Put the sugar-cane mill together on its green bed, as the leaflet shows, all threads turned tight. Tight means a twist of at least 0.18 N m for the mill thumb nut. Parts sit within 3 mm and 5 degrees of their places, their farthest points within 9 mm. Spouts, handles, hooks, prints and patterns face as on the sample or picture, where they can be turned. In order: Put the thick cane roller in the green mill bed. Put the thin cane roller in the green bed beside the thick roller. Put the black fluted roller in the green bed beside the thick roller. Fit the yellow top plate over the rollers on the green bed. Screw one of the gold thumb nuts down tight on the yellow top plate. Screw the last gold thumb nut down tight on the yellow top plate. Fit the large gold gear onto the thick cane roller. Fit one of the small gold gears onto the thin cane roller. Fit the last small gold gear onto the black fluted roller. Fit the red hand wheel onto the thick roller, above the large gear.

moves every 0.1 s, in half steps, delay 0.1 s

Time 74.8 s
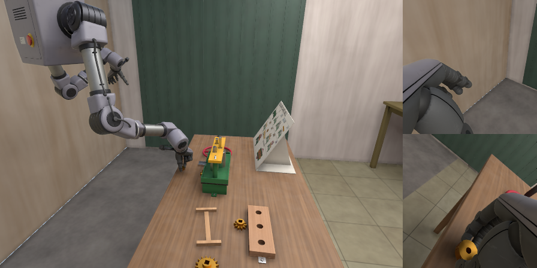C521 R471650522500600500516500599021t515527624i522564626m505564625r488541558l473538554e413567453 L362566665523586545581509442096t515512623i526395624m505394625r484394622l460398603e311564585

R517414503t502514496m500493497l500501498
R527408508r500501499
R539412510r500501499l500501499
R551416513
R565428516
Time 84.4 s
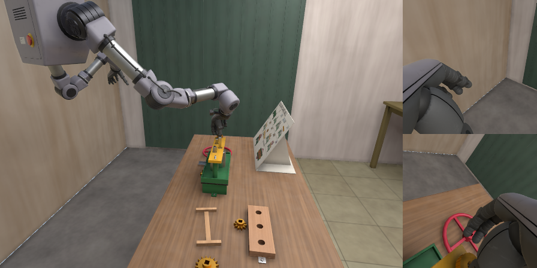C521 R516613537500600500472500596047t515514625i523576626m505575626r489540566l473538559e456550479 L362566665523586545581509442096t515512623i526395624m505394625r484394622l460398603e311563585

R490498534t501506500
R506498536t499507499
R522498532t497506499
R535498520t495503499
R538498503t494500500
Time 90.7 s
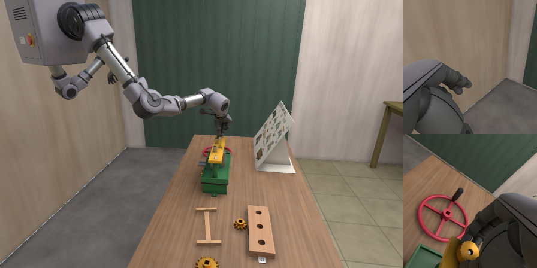C521 R519614534500600501527500596019t509528623i522561624m505564625r488543556l472540551e448556466 L362566665523586545581509442096t515512623i526395624m505394625r484394622l460398603e311564585

R503500500500528500500
R503500500500526500500
R501498499500518500500
Rt517538482
hold
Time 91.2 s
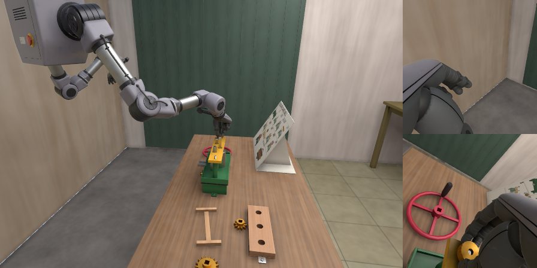C521 R519614534499600501544500590019t511529624i522561624m505564625r488543556l472540551e444558465 L362566665523586545581509442096t515512623i526395624m505394625r484394622l460398603e311564585

hold
R501500499t509520494i499492498m500489496
R501502499t499500500i500499500m500499500
Rt499500500i500501500m500501500
Rt500500499
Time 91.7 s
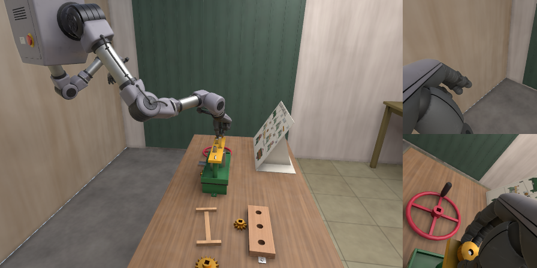C521 R519614535499600501545499589022t511526624i522561625m505566626r488543556l472540551e444558465 L362566665523586545581509442096t515512623i526395624m505394625r484394622l460398603e311563585

Rt501500500i500502500
Rt501500500i500502500m500500499
Rt501496500i501506500m500504500
Rt503493500i501511500m500508500r500498505l500499504
Rt503495500i501511500m500506500r500499505
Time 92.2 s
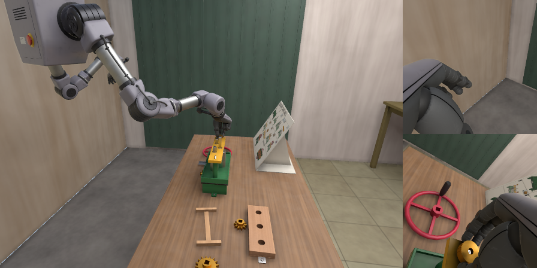C521 R519614534499600501546500589029t511524624i522567625m505569625r488543556l472540551e444558465 L362566665523586545581509442096t515512623i526395624m505394625r484394622l460398603e311564585

Rt503498501i500505501m500502500r500500506l500499504
Rt501501501i500500501r500499505l500499504
Rt501501500r500499504l500499504
R500500500r500499503l500499503
Rl500499502
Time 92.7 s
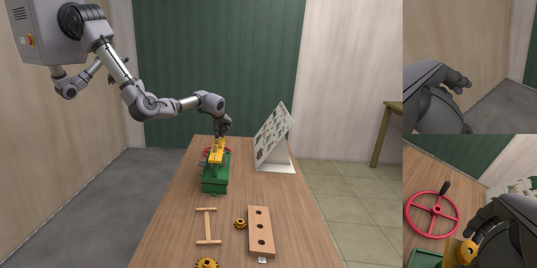C521 R519614534499600501546500589037t515521624i523573626m505573625r489540565l473538558e444558465 L362566665523586545581509442096t515512623i526395624m505394625r484394622l460398603e311564585

R500490500 L487498501503498503500
R500474500 L465494503507498504500
R489462494503506497500 L439488505512496507500
R467460482507516493500 L419480507518494513500
R443474468510524490500 L409472506522494518500
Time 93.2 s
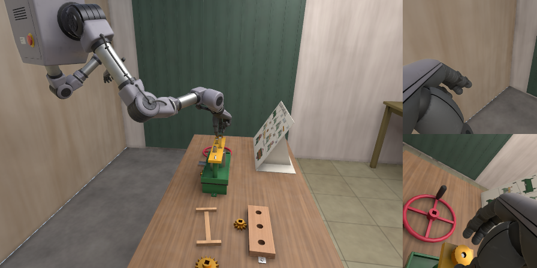C521 R518608534501600502549497587037t515521624i523573626m505573625r489540566l473538559e444557462 L353564667518584552582517445096t515512623i526395624m505394625r484394622l460398603e303563586

R422494458513528491500 L409462506525496518500
R411512455515528489500 L416452507528500518500
R408524455513528488500 L423442509529502519500
R408530455510528488500 L439442511525502518500
R412534456510528488500 L459452511519502512500
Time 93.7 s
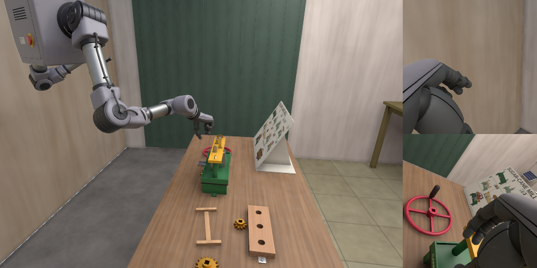C521 R497608522514598512568482571037t515521624i523573626m505573625r489540566l473538559e423559440 L329551669504570571577543453096t515512623i526395624m505394625r484394622l460398603e276551590

R414536455510528485500 L477468508512500507500
R414538455509528486500
R426534462507522488500 L499498501
R444528473505516490500
R462520483503510494500
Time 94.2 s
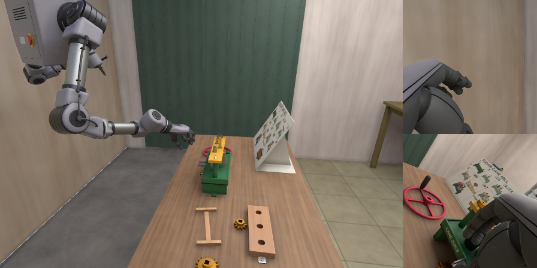C521 R477616512528595514579469552037t515521624i523573626m505573625r489540566l473538559e392559434 L325545671501565576574550456096t515512623i526395624m505394625r484394622l460398603e268544593

R483510494
hold
hold
hold
Rt504502501i500504500
Rt528515498i502523499m500512502r500499507l500500501
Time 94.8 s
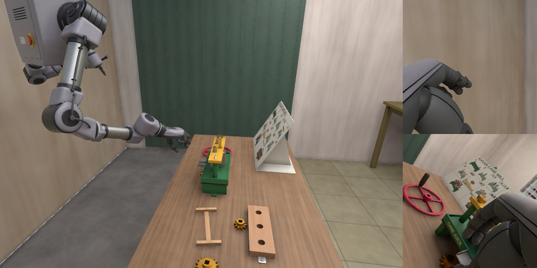C521 R472618510531594514581466548037t515521624i523573626m505573625r489540566l473538559e387558434 L325545671501565576575550456096t515512623i526395624m505394625r484394622l460398603e268544593

Rt547536486i505546490m500532503r500508533l501499513
Rt545554469i506553480m500564488r497550553l496522540
Rt518561458i505543475m500563477r492593530l487566536
Rt493548465i503522483m500542474r492592494l483580509
R499500499t486526481i501510491m500516485r495553476l488555487
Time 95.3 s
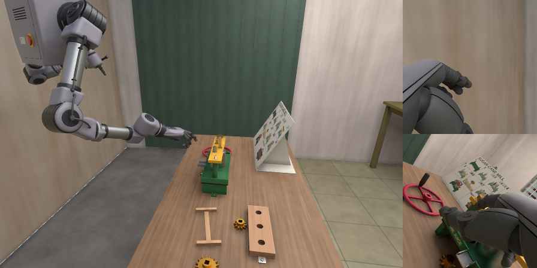C521 R472619510531594514581466548043t572576595i529633607m505637617r485591622l469563602e387558434 L325545671501565576575550456096t515512623i526395624m505394625r484394622l460398603e268544593

Rt491509494i501504495m500505494l495521487
Rt494504498r499505495l499506494
Rl499504496 B501501496
Rt497502499l499503497 B505504485
Rt501500499 B510507470
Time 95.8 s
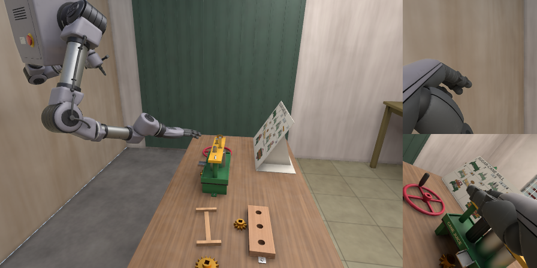C521 R472618510531594514581466548030t557603575i530643597m505653602r480645597l456620587e386558434 L326545671502565576574550456096t515512623i526395624m505394625r484394622l460398603e268544594

B515510455
Rt501500500 B519513443
Rt498501500 B522515435
R501500501 B524516431
B524516430
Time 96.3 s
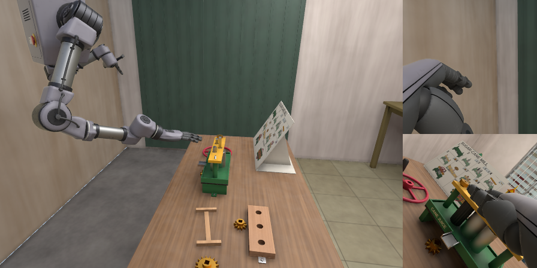C521 R472619498533594509588466533030t557603574i530643597m505653602r480645597l456622586e374558438 L356545683515565575565550443096t515512623i526395624m505394625r484394622l460398603e286544617

B522514436
B519512442
Rt501499500 B514510455
L500502497500502500500 B510507469
Rt500499500 L499500499 B505503486
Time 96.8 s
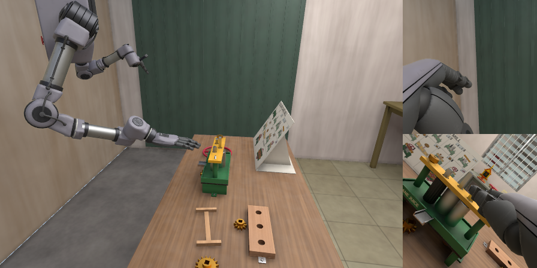C521 R470618484534594501593466512029t555604574i530643597m505653602r480645597l456622586e360558448 L399545690532565569551550430096t515512623i526395624m505394625r484394622l460398603e316544642

Rt500501500
hold
hold
hold
hold
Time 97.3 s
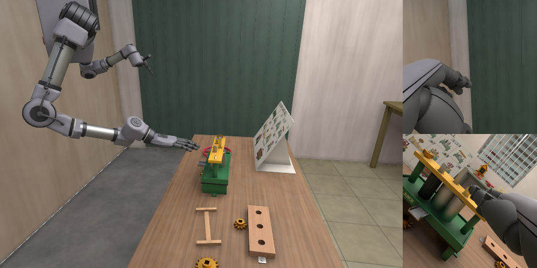C521 R469619482534594500594466510029t556604574i530643597m505653602r480645597l456622586e359558449 L404545690534565568548550428096t515512623i526395624m505394625r484394622l460398603e319544644

R500506500 L500506500
R500520500e500518500 L500520500e500518500
R500534500e500536500 L500536500e500536500
R500546500e500544500 L500546500e500546497
R500548500e503542500 L500546500e499544496
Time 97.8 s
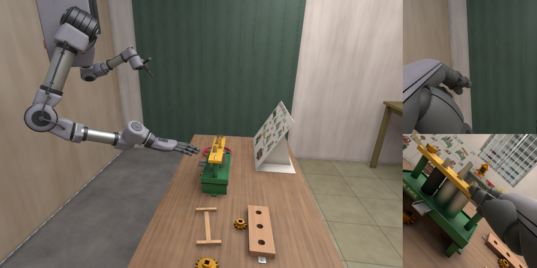C521 R469624482534594500594466510029t555604574i530643597m505653602r480645597l456622586e359562449 L404551690534565568548550428096t515512623i526395624m505394625r484394622l460398603e319548644

R500544500e501542499 L500546500e500544497
R500544500e500542500 L500544500e499544499
R500540500e500540500 L500540500e500540500
R500540500e500540500 L500540500e500540500
R500532500e499538499 L500532500e500534506
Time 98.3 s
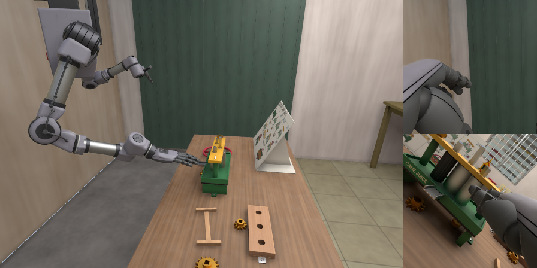C521 R469636482534594500594466510029t555604574i530643597m505653602r480645597l456622586e360574449 L404563690534565568548550428096t515512623i526395624m505394625r484394622l460398603e319560643

R500518500e496530498 L500518500e501522510
hold
L500498500
hold
hold
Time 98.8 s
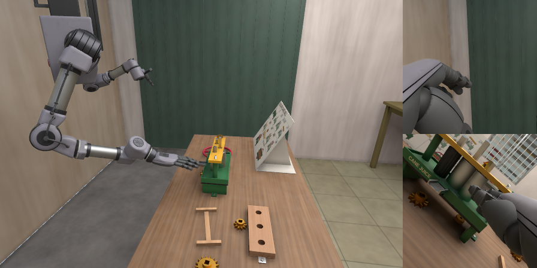C521 R469640482534594500594466510029t555604574i530643597m505653602r480645597l456622586e359579449 L404566690534565568548550428096t515512623i526395624m505394625r484394622l460398603e319565644

R498516516500506497500
R496536531499512493500
R494554552499518490500
R494566561499522487500
R497572564499524484500
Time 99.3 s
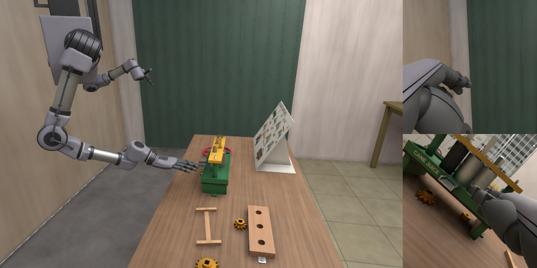C521 R469648490539592495592461500029t555604574i530643597m505653602r480645597l456622586e359583458 L404566690534565568548550428096t515512623i526395624m505394625r484394622l460398603e319565644

R502568561498522486500
R511554544500512492500
R516538526
R510520507
hold
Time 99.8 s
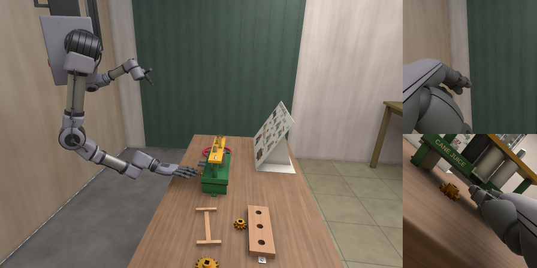C521 R471663502546588489587453489029t555604574i530643597m505653602r480645597l456622586e368590474 L404566690534565568548550428096t515512623i526395624m505394625r484394622l460398603e319565644

hold
hold
R519510496499500499500
R533520494
R546524493500500497500
